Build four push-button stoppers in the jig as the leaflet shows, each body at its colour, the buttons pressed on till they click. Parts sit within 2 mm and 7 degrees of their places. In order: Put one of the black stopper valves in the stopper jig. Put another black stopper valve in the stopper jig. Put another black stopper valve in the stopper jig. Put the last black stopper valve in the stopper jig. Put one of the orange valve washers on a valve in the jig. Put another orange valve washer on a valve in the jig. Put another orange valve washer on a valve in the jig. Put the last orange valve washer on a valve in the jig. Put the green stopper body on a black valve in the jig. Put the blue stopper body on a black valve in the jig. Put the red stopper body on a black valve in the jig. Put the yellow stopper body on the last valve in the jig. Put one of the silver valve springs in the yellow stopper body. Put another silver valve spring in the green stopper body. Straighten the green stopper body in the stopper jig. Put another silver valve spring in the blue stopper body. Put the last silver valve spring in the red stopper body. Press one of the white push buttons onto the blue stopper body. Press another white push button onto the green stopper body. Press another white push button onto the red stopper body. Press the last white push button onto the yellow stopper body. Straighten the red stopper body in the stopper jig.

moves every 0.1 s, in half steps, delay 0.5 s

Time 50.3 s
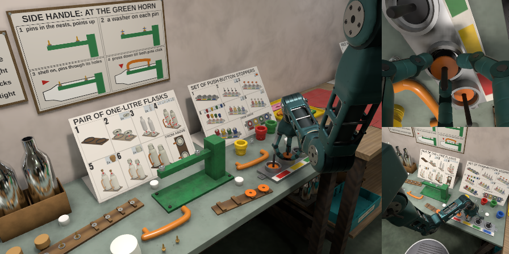C526 R585649486500600500465500406037t500472652i523513652m477514653e583600404

R414510433498484501500t500499500
R419516426498484501500
R429518418498486501500
R436516415498486501500
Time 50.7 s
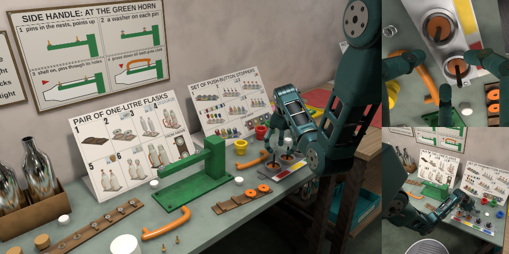C526 R574640481500600501470501404059t500462652i532518652m467519653e581600402

R445518410498486501500
R452520410498486501500
R466516427498488501500
R479512450499492503500
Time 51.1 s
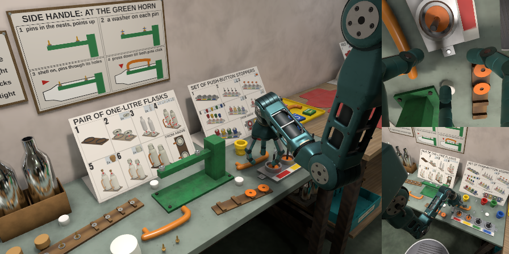C526 R556642465500600501482501402063t500460652i534520652m465520653e580602392

R490508474
hold
hold
hold
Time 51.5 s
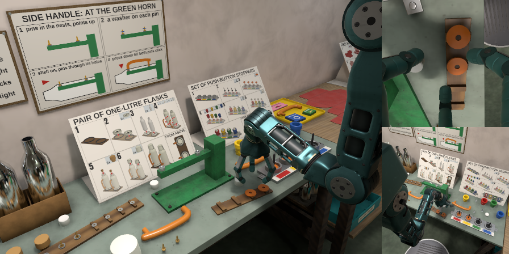C526 R544646444501600501493501400063t500460652i534520652m465520653e587603380

hold
R501522502t500502500i498499500m503498500
R501542502t500505500i496498500m505497500
R502542499
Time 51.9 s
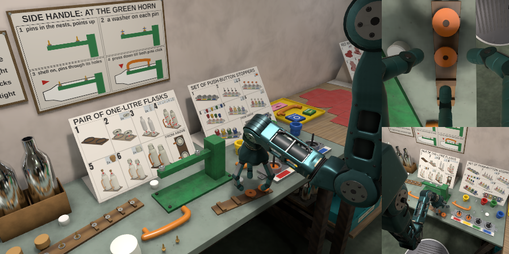C526 R542647441500600500494500400063t500460652i534520652m465520653e589602379

R500532500t500505500i496498500m505497500
R500518500t500505500i496498500m505497500
Rt500505500i496498500m505497500
Rt500505500i496498500m505497500
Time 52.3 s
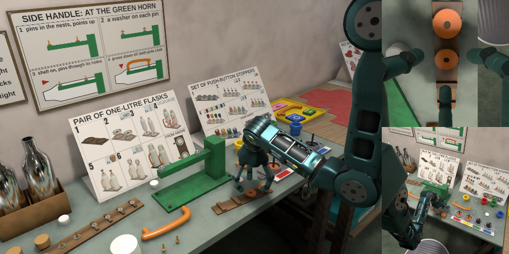C526 R542650441500600500495500400061t500461652i533519652m467519653e589602379

Rt500505500i496498500m505497500
Rt500504500i496498500m505497500
Rt500505500i496498500m505497500
Rt500504500i496498500m505497500
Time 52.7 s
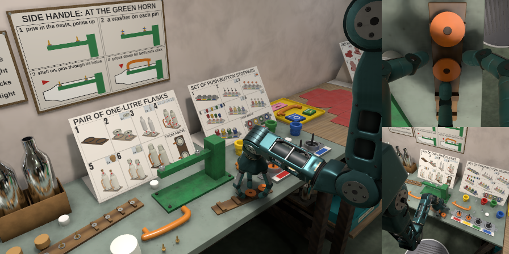C526 R542656441500600500494500400048t500468652i529516652m473516653e589602378

Rt500505500i499499500m501499499
Rt500502499i496498498m505497498
Ri495497498
Rm505497498
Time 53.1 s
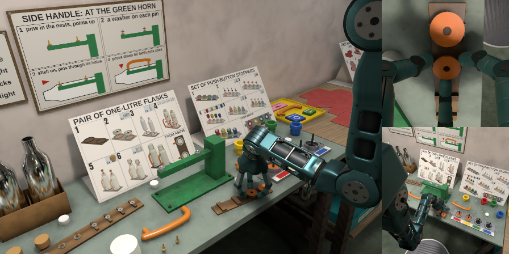C526 R542656441500600500494500400036t500474652i524514652m478512653e589602378

Rt500502499
hold
hold
hold
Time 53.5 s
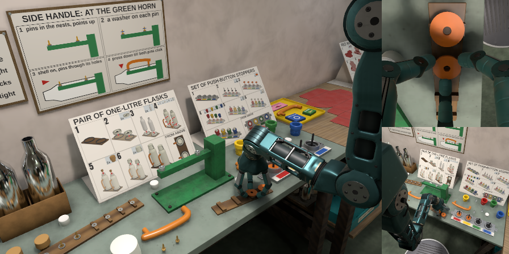C526 R542656441500600500494500400033t500476653i523513652m480512653e589602378

R504480503
R509460508499502498500
R524446523499506498500
R541440541500508500500
R557444557500512500500
R568454567500514500500
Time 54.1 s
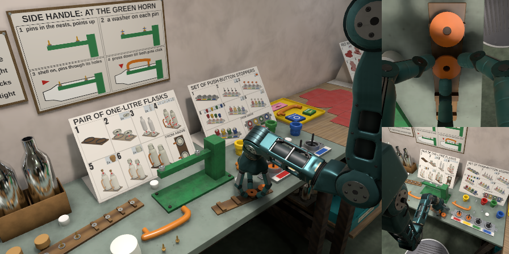C526 R542656441500600500495500400033t500476652i523513652m480511653e589602378

R572460572502516499500
R575464572501516497500
R575470572499516498500
R576478574502516499500
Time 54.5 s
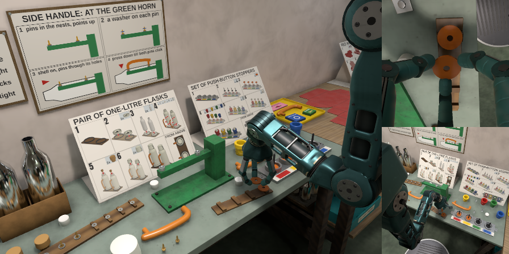C526 R549643448500600500490500401033t500476652i523513652m480511653e586603380

R576486574502516499500
R577492576501516497500
R577494576501516497500
R577498576502516499500
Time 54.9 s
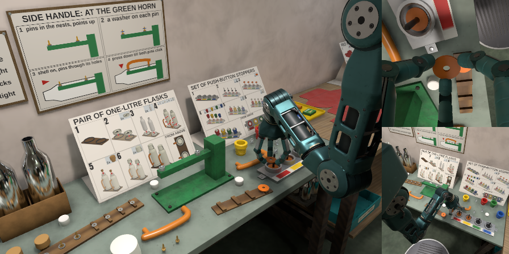C526 R563636461500600500479500402033t500476652i523513652m480511653e582603387

R576504574502516499500
R571510568502516499500
R552520551502512499500
R531526531502508499500
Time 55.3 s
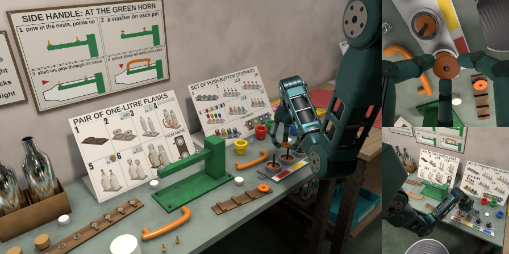C526 R580632478500600500467499405033t500476652i523513652m480511653e582601401

R512518514
R502506503
hold
hold
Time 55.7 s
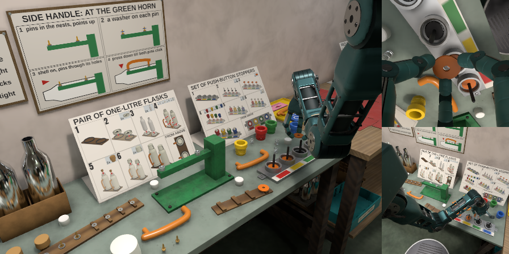C526 R597633494500600499456499410033t500476652i523513652m480511653e586596416

R498508501
R496516500
R496518500
R498518501
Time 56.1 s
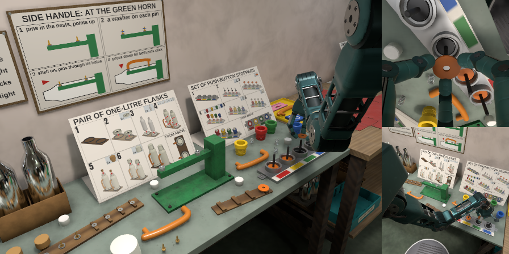C526 R602637498500600500453500412033t500476652i523513652m480511653e587595419

R500520500
R502524499
R500532500
R500536500
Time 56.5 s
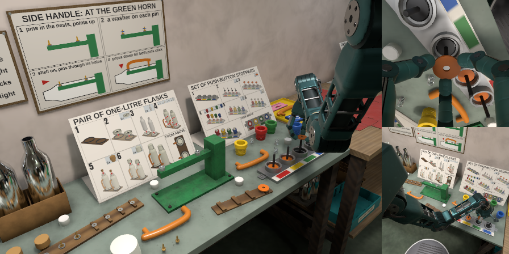C526 R601639498500600500453500412033t500476652i523513652m480511653e587595419

R499532498
R499524498
R500512500
R500504500
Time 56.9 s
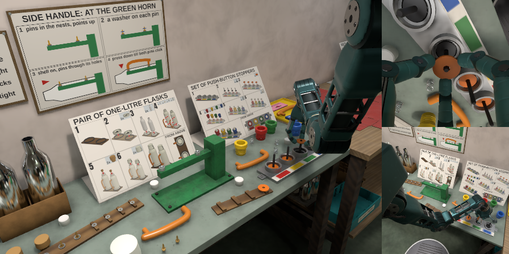C526 R601644499500600500453500412033t500476652i523513652m480511653e587595418

hold
hold
Rt500501499i498499499m502499499
R500500500500498500500t500501500i499500500m501500500
